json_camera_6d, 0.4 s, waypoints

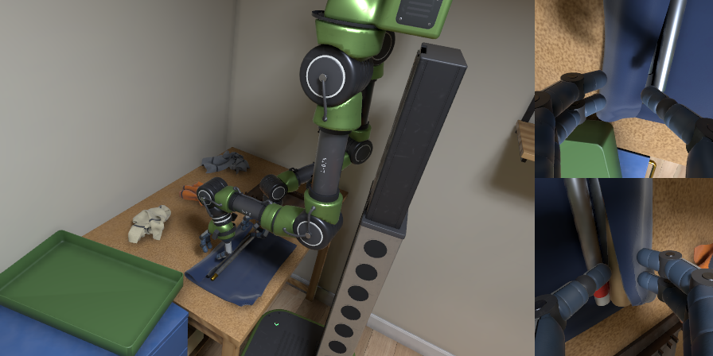R -67 198 1358, -59 49 64, -64 -77 0, 23, tips 0 -20 146, 12 20 147, -12 19 147. L -179 244 1188, -33 73 60, 80 55 -23, 30, tips 0 24 145, 12 -23 146, -12 -23 146. Base. Camera 939, 13 -84 -52
{"right": {"position": [-0.067, 0.198, 1.358], "rotation": [-0.489, 0.407, -0.771, -0.638, -0.770, -0.002], "gripper": 0.023, "thumb": [0.000, -0.020, 0.146], "index": [0.012, 0.020, 0.147], "middle": [-0.012, 0.019, 0.147]}, "left": {"position": [-0.179, 0.244, 1.188], "rotation": [0.495, -0.409, 0.766, 0.804, 0.550, -0.226], "gripper": 0.030, "thumb": [0.000, 0.024, 0.145], "index": [0.012, -0.023, 0.146], "middle": [-0.012, -0.023, 0.146]}, "base": [0.000, 0.000, 0.000]}

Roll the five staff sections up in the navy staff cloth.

{"right": {"position": [-0.067, 0.197, 1.357], "rotation": [-0.489, 0.405, -0.772, -0.664, -0.747, 0.028], "gripper": 0.019, "thumb": [0.000, -0.019, 0.146], "index": [0.012, 0.016, 0.147], "middle": [-0.012, 0.017, 0.147]}, "left": {"position": [-0.179, 0.244, 1.188], "rotation": [0.495, -0.409, 0.767, 0.804, 0.550, -0.226], "gripper": 0.030, "thumb": [0.000, 0.025, 0.146], "index": [0.012, -0.023, 0.147], "middle": [-0.012, -0.024, 0.146]}, "base": [0.000, 0.000, 0.000]}
